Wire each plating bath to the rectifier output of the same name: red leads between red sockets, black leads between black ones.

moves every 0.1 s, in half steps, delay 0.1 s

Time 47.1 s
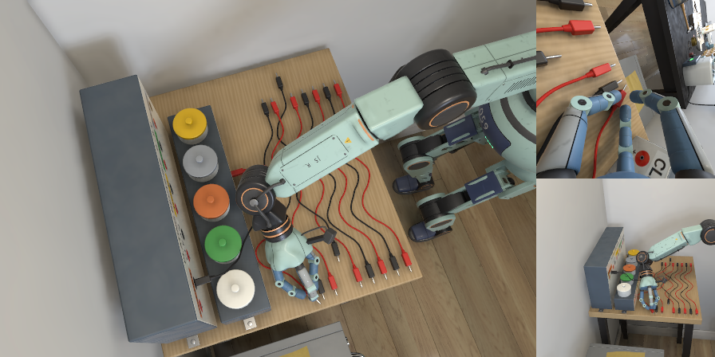C570 R514750281539565435443462427015t500484647i513508646m486508646e563674353

R496512498500486500500t500505498i494496497m506497497
R498508501t500509496i489493494m511494494
Rt500512494i485491491m516491491
R500506500t500510495m514490491
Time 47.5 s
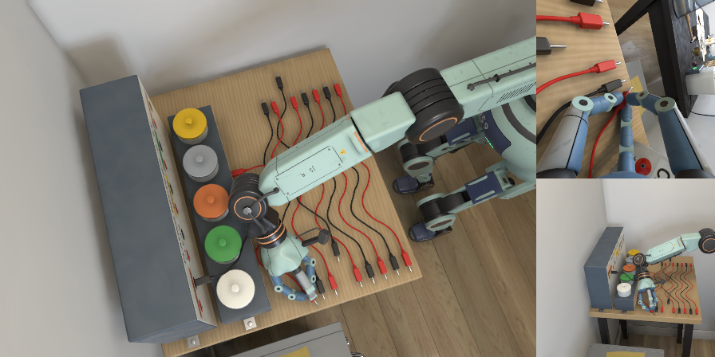C570 R514751281545565438449462423006t500488645i506503643m489509645e562685351

Ri493496496m513488492
R500504500500500500500
R500502500m512488492
R500494500
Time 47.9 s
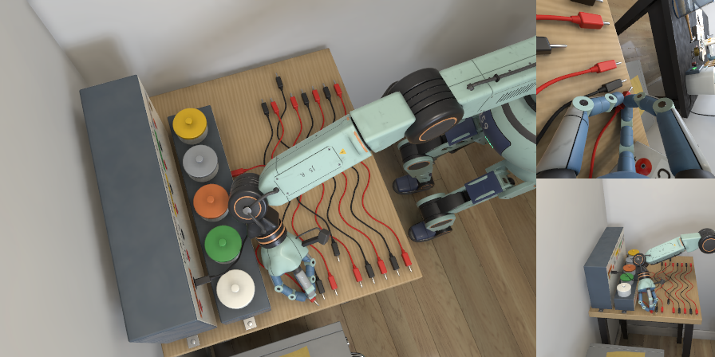C570 R514751281545565438449462423004t500488645i505503642m489508645e562685351

R500480500
R500464504t500508497i497499499m510489493
R502454511t500506498i501501501m508490495
R504450514t500506497
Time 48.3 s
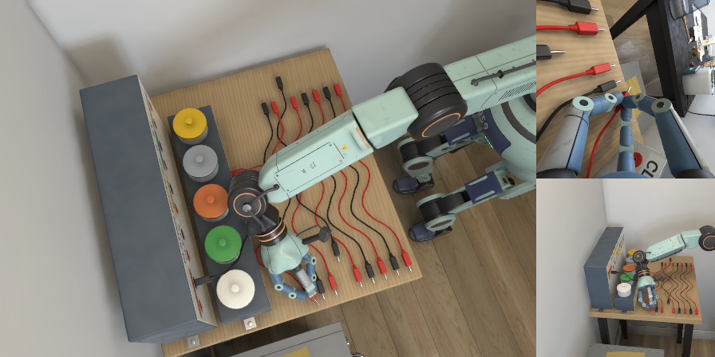C570 R514746281545565438449462423003t500487646i503501641m489508646e562681351

R504454514t500507496m508490494
R503470510i500501500m507490494
hold
hold
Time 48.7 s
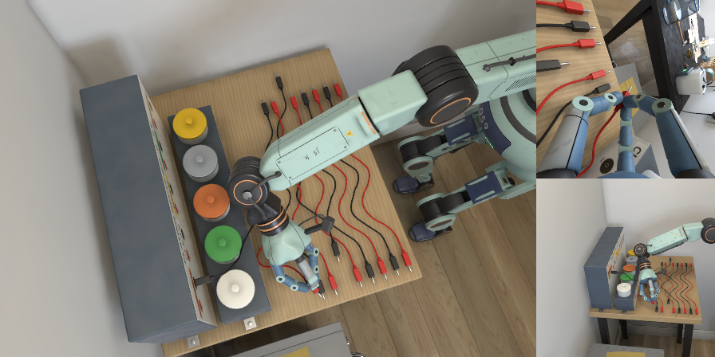C570 R514738284545565438449462423004t500487646i504502642m489507646e563672353

Rt500506497i501500500m505492496
R498498501500502500500t500505498i503501501m503493497
R498490513498514504500
R498478529496528505500m504493497
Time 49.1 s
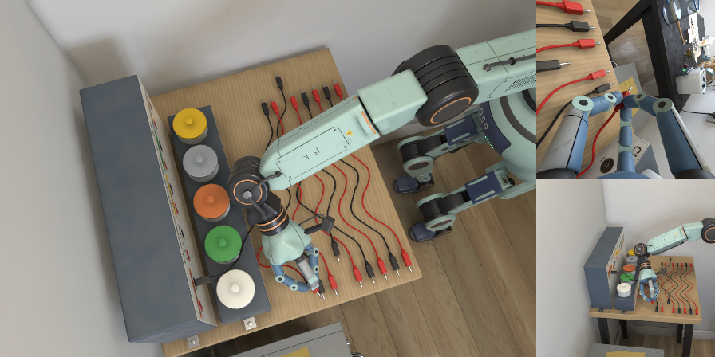C570 R514738284543565437448461424006t500487646i505503642m488507646e563672353

R500466544496542509500i500499500m505493496
R499464551495550512500t500507497i498498499m507492495
R502462552497554511500t500508496i496498498m508491494
R502464552499554510500t500509495i495498497m509490493
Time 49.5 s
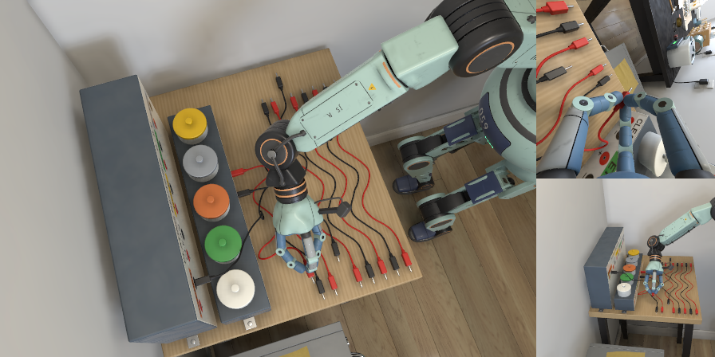C570 R513731293516564425430454446006t500487646i505502642m488507646e570647361

R502464552500552512500t500510495i495497497m511489493
R502464552500552512500t500511495i495497497m512488492
R501464550502552511500
R500464548503554512500
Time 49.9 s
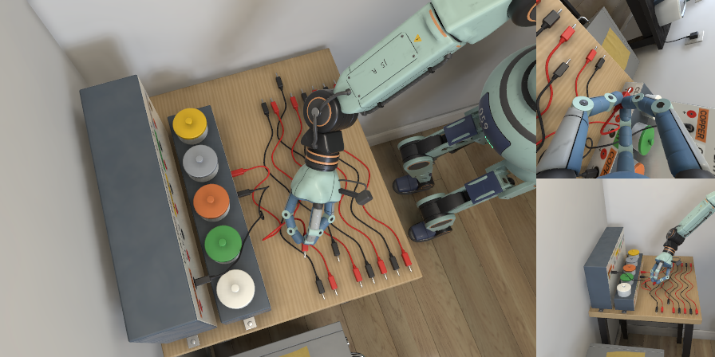C570 R512723304480563425418447478003t500487646i502501640m488506645e584627369

R499464547504554511500t500511494i497498498
R499464547503554510500
R497466543503548510500
R495470540505546509500
